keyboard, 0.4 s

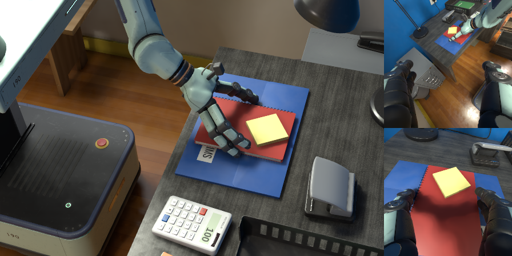R 78 1041 937, 74 63 -23, -25 -7 -97, 145, tips 0 -90 177, 15 72 180, -15 84 178. L -76 791 1340, 43 66 -62, -88 14 -45, 152, tips 0 92 177, 15 -91 178, -15 -91 178. Camera 1073, -3 75 66, 100 4 0

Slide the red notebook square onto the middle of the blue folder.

R> z7 thumb 0 -8 -4 index 0 6 0 middle 0 11 -2
